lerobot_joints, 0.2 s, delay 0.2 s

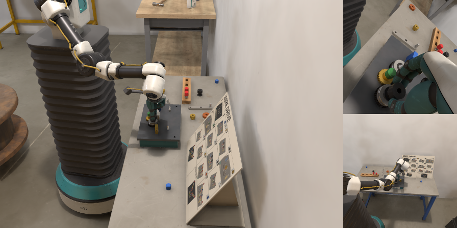R joints 39 25 60 56 -112 -102, 479 -348 912, 0 0 -100, -17 99 0, 24, tips 15 28 125, 23 67 125, 6 66 126, -10 40 66, -22 39 59. Torso joints 443. Base. Camera 760 -1449 1696, -15 81 -57, 98 18 0
{"j1.pos": 38.6, "j2.pos": 24.8, "j3.pos": 59.7, "j4.pos": 56.0, "j5.pos": -111.5, "j6.pos": -101.7, "grip.pos": 25, "thumb_x.pos": 14.5, "thumb_y.pos": 27.6, "thumb_z.pos": 124.8, "index_x.pos": 23.4, "index_y.pos": 66.7, "index_z.pos": 125.3, "middle_x.pos": 6.4, "middle_y.pos": 66.2, "middle_z.pos": 125.7, "ring_x.pos": -9.9, "ring_y.pos": 40.2, "ring_z.pos": 65.8, "little_x.pos": -21.5, "little_y.pos": 39.3, "little_z.pos": 59.1, "t1.pos": 443.2, "forward.pos": 0.0, "left.pos": 0.0, "turn_left.pos": 0.0}

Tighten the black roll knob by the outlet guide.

{"j1.pos": 29.9, "j2.pos": 28.9, "j3.pos": 72.0, "j4.pos": 63.2, "j5.pos": -100.8, "j6.pos": -81.1, "grip.pos": 6, "thumb_x.pos": 16.3, "thumb_y.pos": 43.6, "thumb_z.pos": 119.9, "index_x.pos": 22.5, "index_y.pos": 61.0, "index_z.pos": 123.4, "middle_x.pos": 5.5, "middle_y.pos": 59.7, "middle_z.pos": 122.7, "ring_x.pos": -9.9, "ring_y.pos": 40.2, "ring_z.pos": 62.8, "little_x.pos": -20.5, "little_y.pos": 39.3, "little_z.pos": 56.2, "t1.pos": 443.2, "forward.pos": 0.0, "left.pos": 0.0, "turn_left.pos": 0.0}
